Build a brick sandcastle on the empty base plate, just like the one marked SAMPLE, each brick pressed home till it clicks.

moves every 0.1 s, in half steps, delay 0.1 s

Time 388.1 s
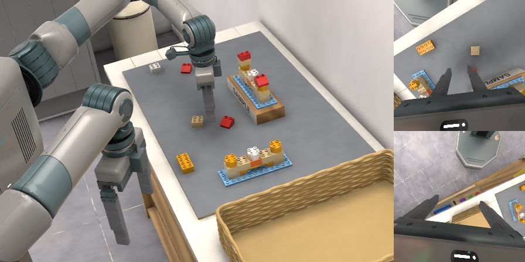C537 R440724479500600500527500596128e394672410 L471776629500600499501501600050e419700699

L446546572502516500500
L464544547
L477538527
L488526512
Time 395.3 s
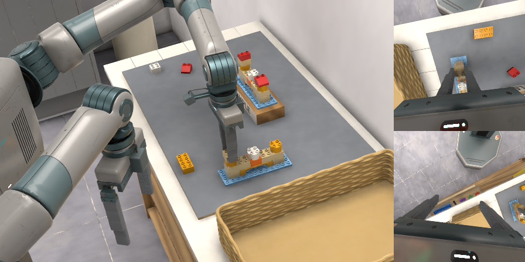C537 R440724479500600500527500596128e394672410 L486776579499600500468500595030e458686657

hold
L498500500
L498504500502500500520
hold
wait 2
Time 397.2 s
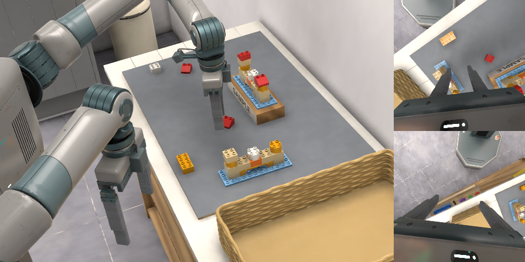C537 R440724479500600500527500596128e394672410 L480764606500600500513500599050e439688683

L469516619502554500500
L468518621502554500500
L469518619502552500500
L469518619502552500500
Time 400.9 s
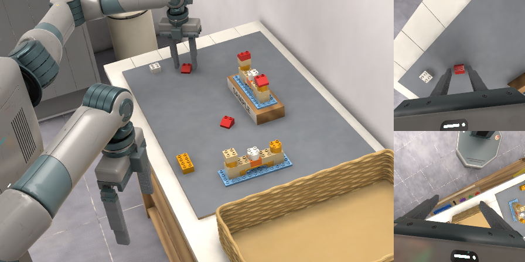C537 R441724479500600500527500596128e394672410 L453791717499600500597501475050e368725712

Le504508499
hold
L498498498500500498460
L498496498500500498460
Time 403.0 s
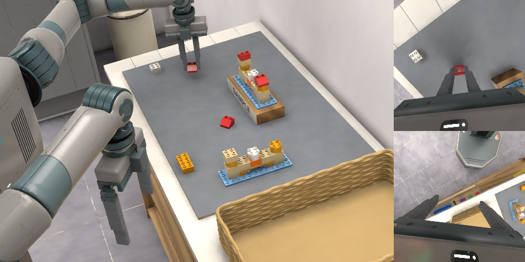C537 R441724479500600500527500596128e394672410 L462783700500600501600500503030e380720712

L565472363498432500500
L565476363498432500500
L565476361498432500500
L565476361498434498500
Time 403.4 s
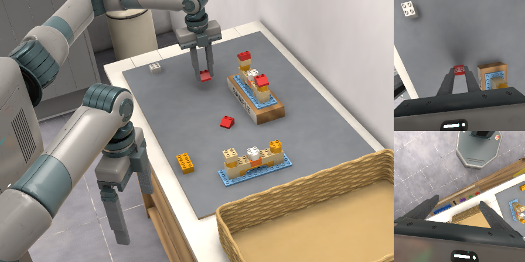C537 R441724479500600500527500596128e394672410 L472779679499600501592500538030e396712709

L565476363500434498500
L565476363498434498500
L565476361498432500500e621432439
L565476361498432500500e623434429
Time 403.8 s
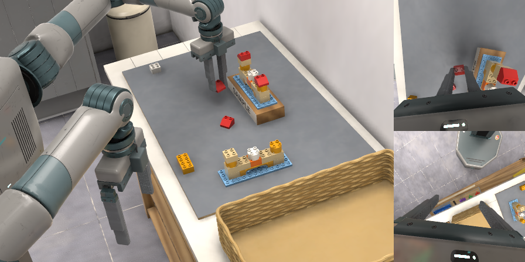C537 R441724479500600500527500596128e394672410 L483776657500600501573499568030e414702702

L565476363500432500500e620434420
L565474363500432498500
L565476363500434498500
L567476361498434498500
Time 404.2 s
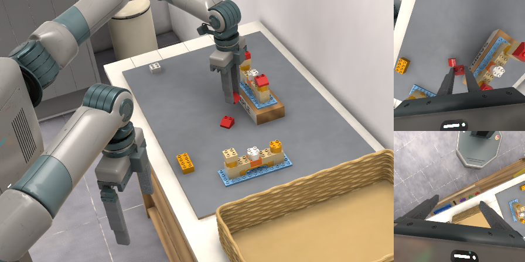C537 R441724479500600500527500596128e394672410 L493773636499600501544499590030e432693689

L565478363498434500500
L565480363498432500500e597462388
L564482365498434498500e592466383
L561486370500438498500e584472382
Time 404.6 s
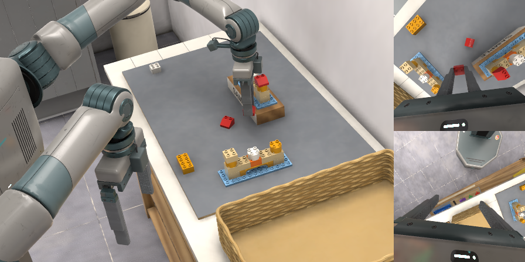C537 R441724479500600500527500596128e394672410 L504770615499600500510500600030e448687673

L556494381500444498500e573482388
L547502394500450498500e561492398
L538512415498460498500e548500417
L529520434498470498500
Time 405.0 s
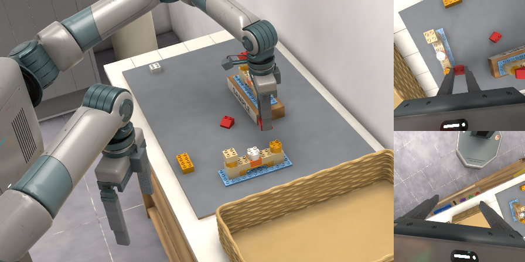C537 R441724479500600500527500596128e394672410 L513769596499600501479499598030e458684656

L519526458498480498500
L510526477
L504518490
L501510496
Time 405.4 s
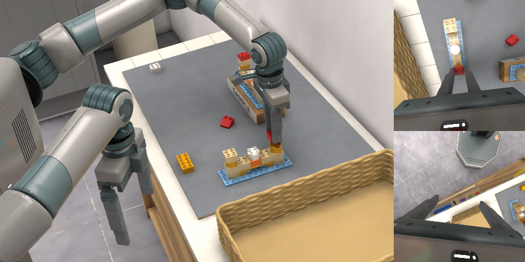C537 R440724479500600500527500596128e394672410 L516773589500600500469500595030e461686651

hold
hold
hold
hold
L498498502500502502500
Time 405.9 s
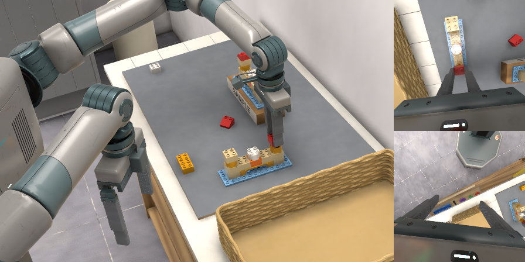C537 R440724479500600500527500596128e394672410 L516774589500600500468500595030e461686651

L498500502
L498502500
L498504500500500500500
L496504499
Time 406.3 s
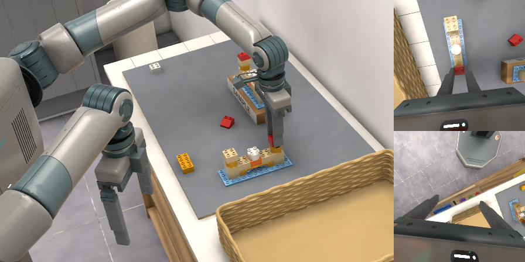C537 R440724479500600500527500596128e394672410 L516775589499600500469500595030e461687651

L496508499
L498512500
L498518500
L498524500
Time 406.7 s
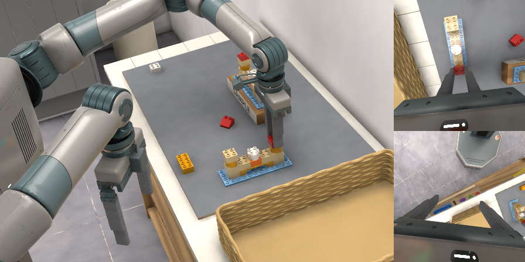C537 R440724479500600500527500596128e394672410 L516776589500600500469500595030e462687651

L498524500
hold
hold
hold
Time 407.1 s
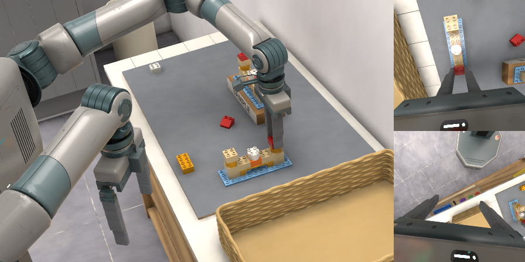C537 R440724479500600500527500596128e394672410 L516776589500600500469500595030e462688651

L498510502
L498502502
L498498502
L498492500
hold
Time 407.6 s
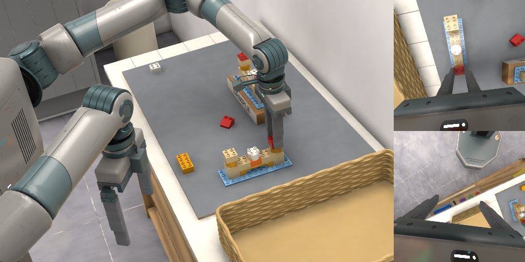C537 R441724479500600500527500596128e394672410 L516776589500600500469500595030e462688651

hold
L496492499
hold
hold
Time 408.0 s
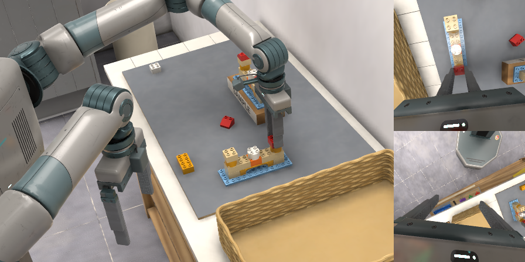C537 R440724479500600500527500596128e394672410 L516776589500600500469500595030e461687651

hold
L498500500
L498504500500500500520
hold
hold
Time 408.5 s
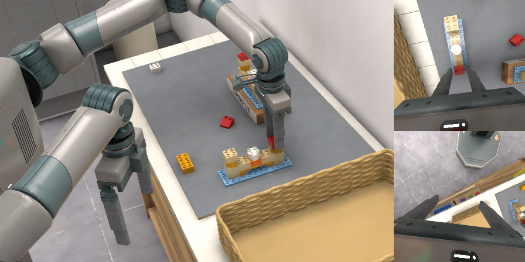C537 R440724479500600500527500596128e394672410 L516776589500600500469500595050e462687651

hold
hold
hold
L498474502
L495452505500496500500e494476501
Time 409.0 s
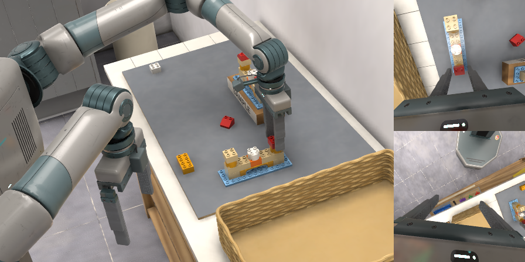C537 R440724479500600500527500596128e394672410 L516776589499600500469500595050e462687651

L482432521500488500500e483466519
L466430545500478500500e469464544
L445452576500466500500e451476575
L429478602500460500500
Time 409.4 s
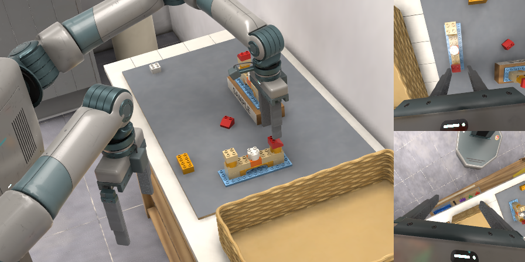C537 R440724479500600500527500596128e394672410 L513766595500600500460500592050e457682658

L420506617500456500500
L418524620500456500500
L418538620500456500500
L416546616500456502500
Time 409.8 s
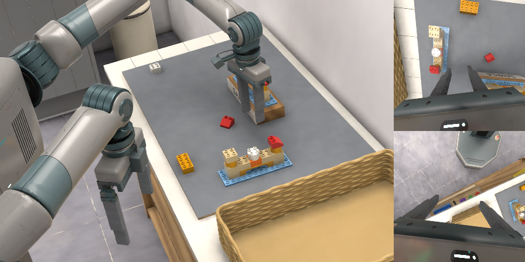C537 R440724479500600500527500596128e394672410 L501769613500600500440500580050e445685676

L419550613500456502500e416560596
L424554607502456502500e417562586
L434558593502462500500
L448558573502468500500
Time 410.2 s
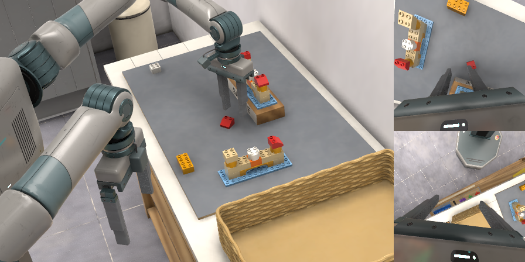C537 R440724479500600500527500596128e394672410 L489777630500600500423500563050e431694691

L464552547502478500500
L479544527
L488528512
hold
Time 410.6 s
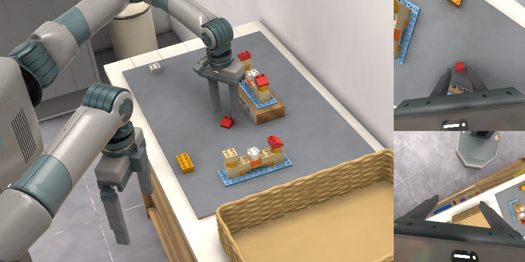C537 R441724479500600500527500596128e394672410 L485785637500600500417499556050e426699695

hold
hold
hold
L498508498
L499516496498502498500
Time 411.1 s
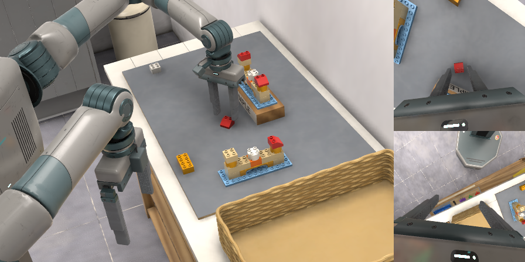C537 R440724479500600500527500596128e394672410 L484786637500600501417499556050e426699695

L499526496
L498530498
L498526500
L498522500500500500500e507514497
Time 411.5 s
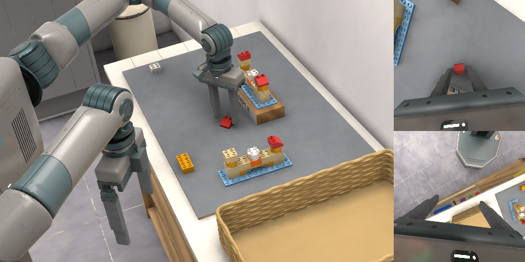C537 R441724479500600500527500596128e394672410 L484790637500600500417500556050e426700695

hold
hold
hold
L498498500500500500460
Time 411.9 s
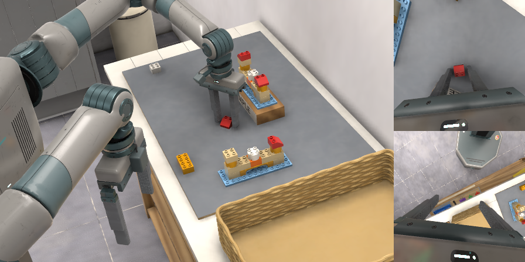C537 R441724479500600500527500596128e394672410 L484792637500600500417500556050e426702695

L498498500500500500460
L498498498500500500467
hold
hold
hold
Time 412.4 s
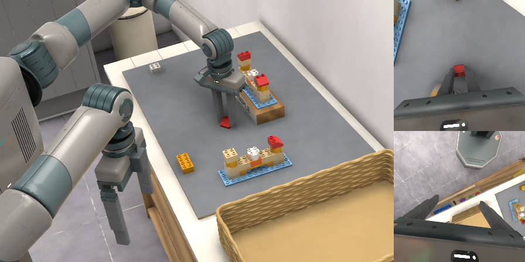C537 R440724479500600500527500596128e394672410 L485792637500600500417500556030e426702695

hold
L498498500
L498488498
L499470494500502500500
L498450475500508500500
L499434445500520500500
L500426415500530500500
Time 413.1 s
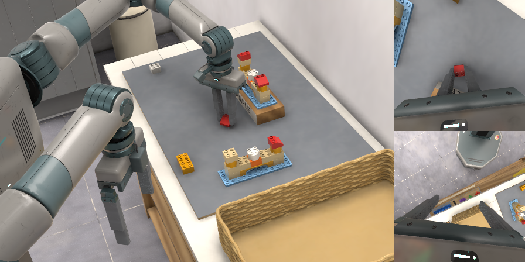C537 R441724479500600500527500596128e394672410 L485788635500600499418500558030e427700694

L501424393502536500500
L501424381502540500500e574452433
L502428375500542500500e575446425
L500428372500542500500
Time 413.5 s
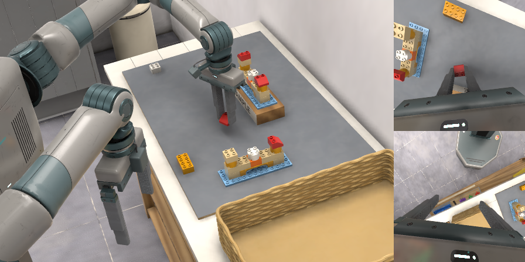C537 R441724479500600500527500596128e394672410 L485777619500600500431500572030e438694685

L500432372500542502500
L500438372500540502500
L500448374500538502500
L501462383498536500500e559464410
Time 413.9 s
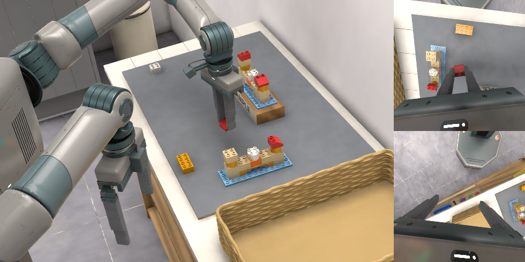C537 R440724479500600500527500596128e394672410 L486766599499600501449499586030e449686672

L499480394498532500500e554478414
L500500413498528500500e544488428
L498522435498520500500
L498534459498514500500
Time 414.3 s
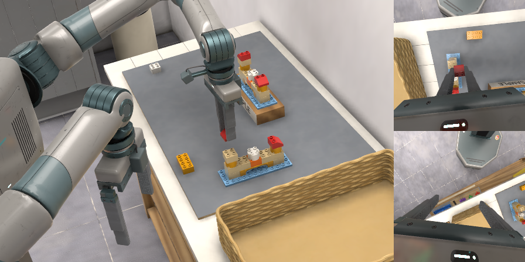C537 R440724479500600500527500596128e394672410 L486764583499600501465499593030e456683660

L499534480
L499526492
hold
L498506500
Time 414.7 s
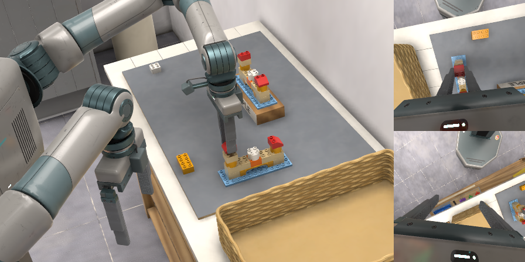C537 R440724479500600500527500596128e394672410 L486769579499600500469500595030e458685658

hold
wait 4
L498500502
L498502502
L496504501
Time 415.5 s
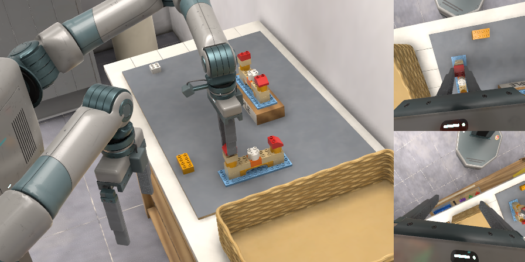C537 R440724479500600500527500596128e394672410 L486770579499600500469500595030e458686658

L496506499
L498508500
L498512500
L498520500
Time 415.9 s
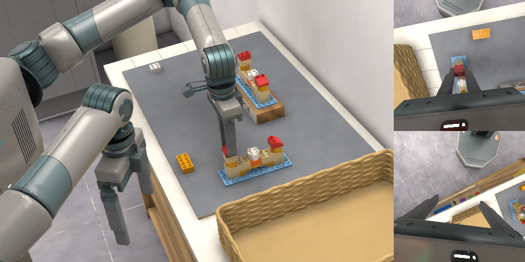C537 R440724479500600500527500596128e394672410 L486770579500600500469500595030e458686658

L498526500502500500500
L498528500
hold
hold
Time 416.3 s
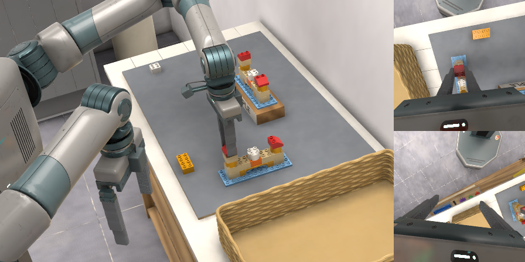C537 R440724479500600500527500596128e394672410 L486770579500600500469500595030e458686658

hold
L498518500
L498508500
L498500500
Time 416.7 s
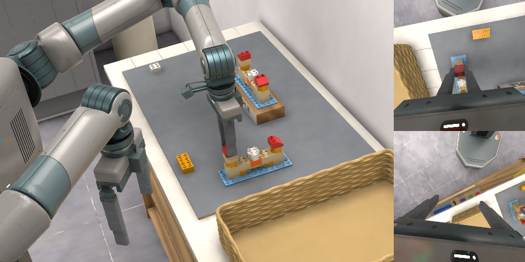C537 R440724479500600500527500596128e394672410 L486770579500600500469500595030e458686657

L498492500
L498490500
hold
hold
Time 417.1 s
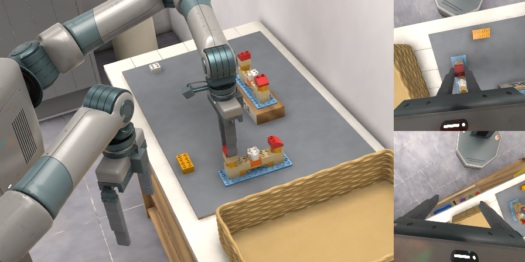C537 R441724479500600500527500596128e394672410 L486770579499600501469499595030e458686657

hold
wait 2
L500500500
L500500500498500500500
L500502500
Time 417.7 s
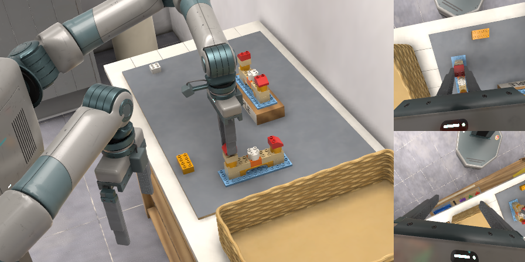C537 R440724479500600500527500596128e394672410 L486770579499600500469499595030e458686658

L498504502
L498504502
L498506502
L498508500
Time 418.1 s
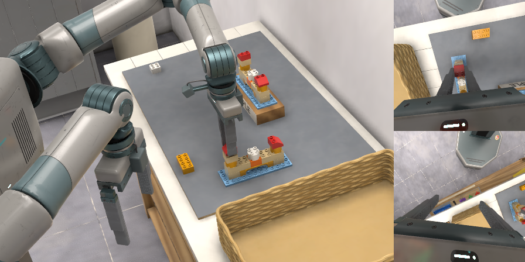C537 R440724479500600500527500596128e394672410 L486770579499600500469500595030e458687658

L498512500
L498520500
L498526500
L498528500
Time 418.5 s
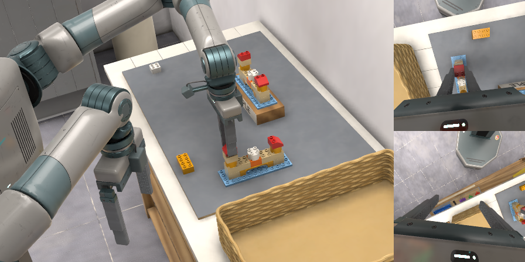C537 R440724479500600500527500596128e394672410 L486770579500600500469500595030e458687658

hold
hold
hold
L498518500e503502496
L498510500
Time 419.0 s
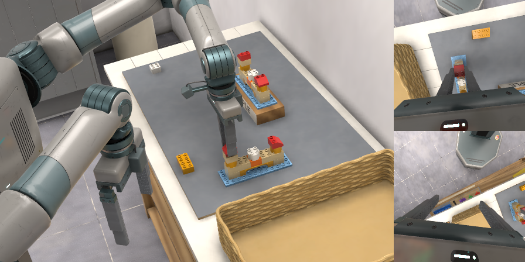C537 R440724479500600500527500596128e394672410 L486770579500600500469500595030e458687658

L498500500
L498492500
L498490500
hold
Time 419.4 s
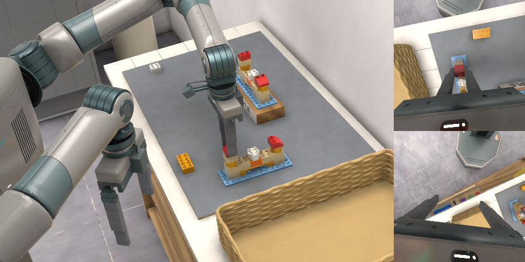C537 R441724479500600500527500596128e394672410 L486770579499600500469500595030e458686658

hold
hold
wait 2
L498500500
hold
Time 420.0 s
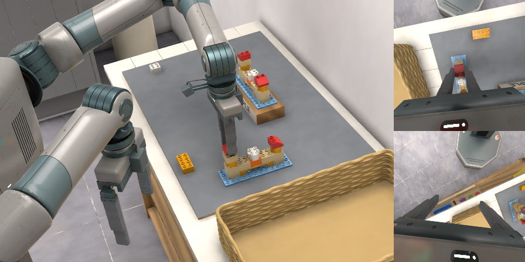C537 R440724479500600500527500596128e394671410 L486769579499600500469500595030e458686658

L496502499
L496504499
L498504500
L498506500
L498508500
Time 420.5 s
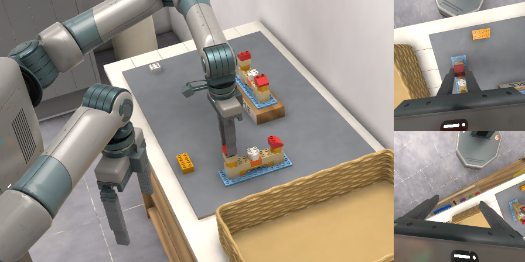C537 R440724479500600500527500596128e394671410 L486770579499600500469500595030e458686658

L498514500
L498518500
L498524500500500502500
L498522500
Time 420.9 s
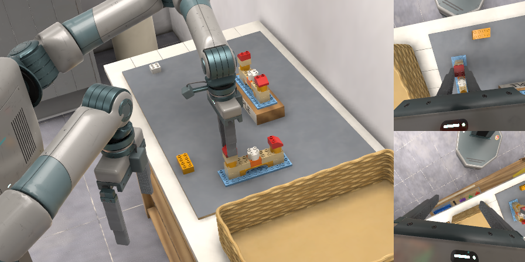C537 R440724479500600500527500596128e394671410 L486771579500600500469500595030e458687658

hold
hold
hold
L498512502
L498504502
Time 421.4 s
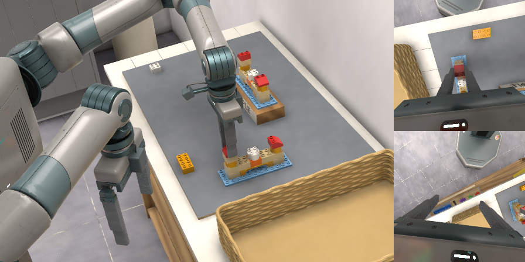C537 R440724479500600500527500596128e394672410 L486772579500600500469500595030e458687657

L498498502
L498494502
L498492500
hold
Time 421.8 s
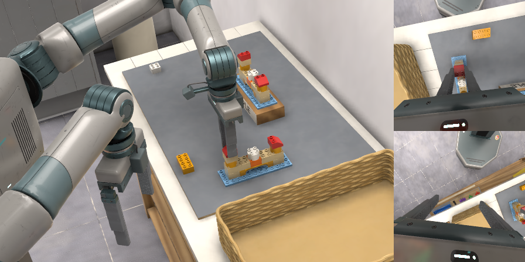C537 R441724479500600500527500596128e394672410 L486771579499600500469500595030e458687658

hold
hold
hold
hold
L498502500
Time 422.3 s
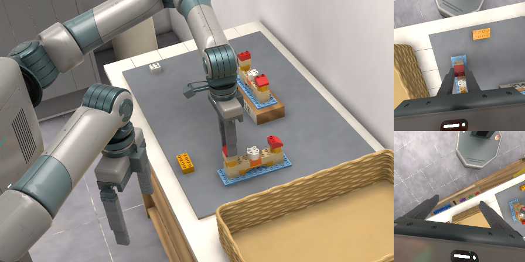C537 R440724479500600500527500596128e394671410 L486771579498600499469500595030e458687658

L498504500500500498520
hold
hold
hold
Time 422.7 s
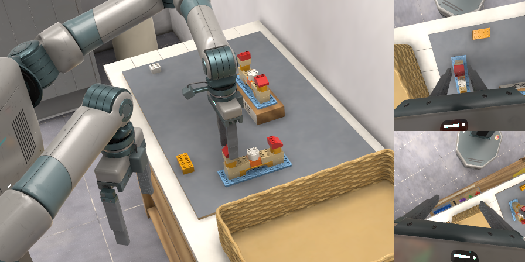C537 R440724479500600500527500596128e394671410 L486772579499600500469500595050e458687658

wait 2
L498480502
L494458501
L474436500e489468504
L449424500500500500540e482458509
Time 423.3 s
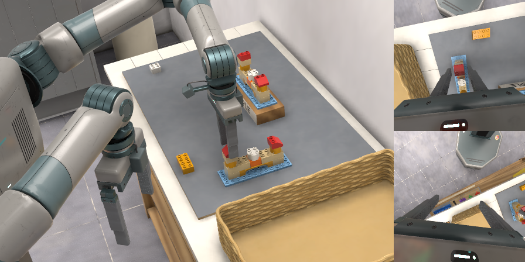C537 R441724479500600500527500596128e394672410 L486768579499600500469500595050e457685659

L425422500500500500540
L413428502500500498540
L413438502502500498511
L421450501
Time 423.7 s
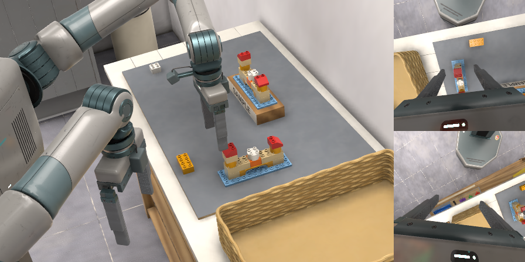C537 R440724479500600500527500596128e394672410 L475757579500600499469501595100e453678662

L439462502
L455472501
L471484501
hold
